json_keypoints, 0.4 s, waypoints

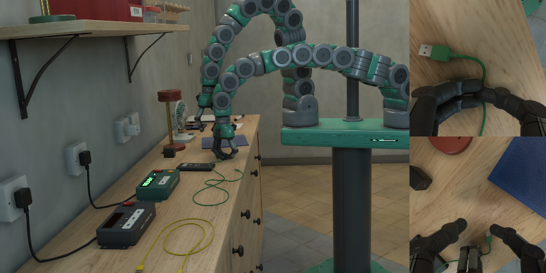R 352 -537 907, 6 -11 -99, -88 47 -11, 67, tips 0 -24 145, 12 96 134, -12 24 147. L 438 -424 799, 0 0 -100, 27 96 0, 0, tips 0 8 130, 12 -3 131, -12 -3 131. Camera 1986 240 1279, -88 -42 -22, -42 91 -8
{"right": {"points": [344.7, -523.3, 1026.4, 390.0, -557.5, 912.0, 313.9, -516.6, 902.7], "thumb": [0.0, -23.8, 145.4], "index": [11.5, 96.0, 133.9], "middle": [-11.5, 24.4, 146.7]}, "left": {"points": [438.3, -424.5, 919.3, 441.0, -414.4, 799.3, 435.7, -433.7, 799.3], "thumb": [0.0, 7.6, 129.6], "index": [11.5, -3.0, 130.6], "middle": [-11.5, -3.3, 130.5]}}

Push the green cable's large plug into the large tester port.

{"right": {"points": [344.9, -523.3, 1026.4, 390.1, -557.4, 912.0, 313.9, -516.7, 902.8], "thumb": [0.0, -23.6, 145.5], "index": [11.5, 96.0, 133.8], "middle": [-11.5, 24.0, 146.1]}, "left": {"points": [438.8, -424.0, 933.0, 441.1, -413.6, 813.0, 436.5, -433.2, 812.9], "thumb": [0.0, 4.6, 128.1], "index": [11.5, -0.8, 129.4], "middle": [-11.5, -1.6, 129.5]}}
